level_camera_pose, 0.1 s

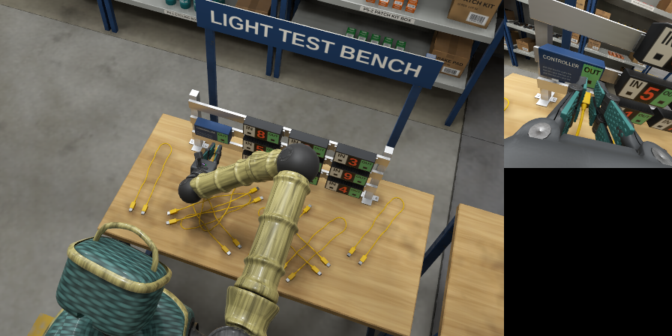R -87 1564 1072, 31 29 90, 95 1 -33, 15. Base. Camera 2591, 3 84 54, 100 -3 0
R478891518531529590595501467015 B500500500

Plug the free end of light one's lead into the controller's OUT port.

R479891521531529591595501467000
